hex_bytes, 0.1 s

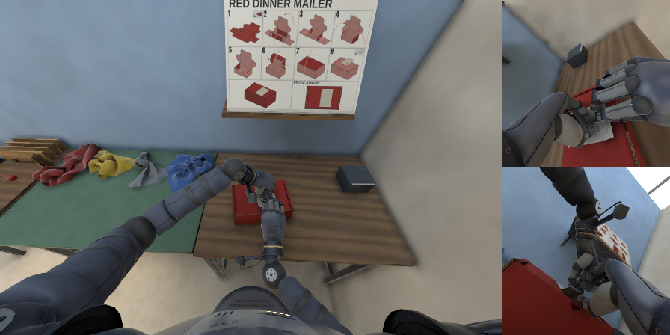R 61 566 311, 7 43 90, -4 -90 43, 13, tips 15 33 124, 21 61 126, 4 61 125, -13 61 122, -28 64 109. L 54 578 360, 2 100 1, -93 2 -38, 4, tips 16 -39 122, 21 -56 124, 4 -59 124, -13 -62 122, -28 -64 109. Base. Head 1 49. Camera 1545, 0 75 66, 100 0 0

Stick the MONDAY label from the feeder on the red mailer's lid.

7FD7F97F78FC7E37E4D28800800800800800800800800800800800800800800800800800800800800800DBC800800800800800800800800800800800800800800800800800800800800
